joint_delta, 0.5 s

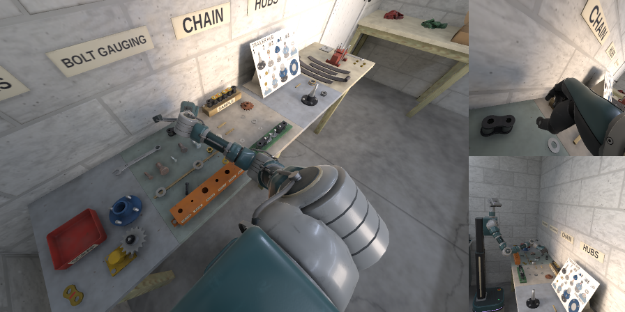R joints 27 25 -23 89 -20 -66 74, 687 -276 108, 50 -10 -86, 62 -65 43, 26, tips 15 19 124, 15 75 125, 6 44 74, -10 41 66, -21 39 60. Torso joints 779. Base. Camera 105 -52 637, 40 -37 -84, -68 -73 0

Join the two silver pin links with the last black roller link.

R696476429294847454126499t500500500m500500500r500500500l500500499 B500500500
